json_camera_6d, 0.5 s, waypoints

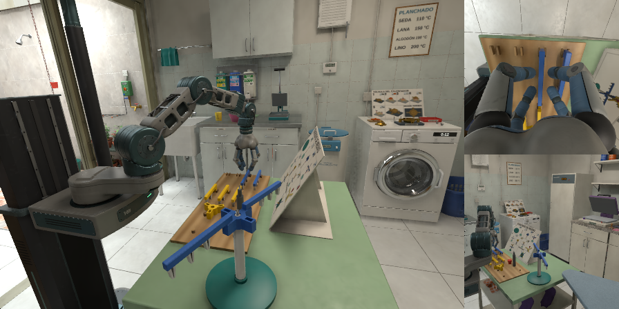R 71 53 1093, 5 95 30, 53 23 -82, 39, tips 0 -29 157, 29 0 158, 0 29 158, -29 0 158. Base. Camera 471, -5 -95 -30
{"arm": {"position": [0.071, 0.053, 1.093], "rotation": [0.850, -0.195, 0.490, 0.525, 0.233, -0.818], "gripper": 0.039, "thumb": [0.000, -0.029, 0.157], "index": [0.029, 0.000, 0.158], "middle": [0.000, 0.029, 0.158], "ring": [-0.029, 0.000, 0.158]}, "base": [0.000, 0.000, 0.000]}

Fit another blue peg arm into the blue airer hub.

{"arm": {"position": [0.072, 0.081, 1.103], "rotation": [0.867, -0.193, 0.458, 0.495, 0.235, -0.837], "gripper": 0.037, "thumb": [0.000, -0.029, 0.157], "index": [0.028, 0.000, 0.158], "middle": [0.000, 0.028, 0.158], "ring": [-0.028, 0.000, 0.158]}, "base": [0.000, 0.000, 0.000]}
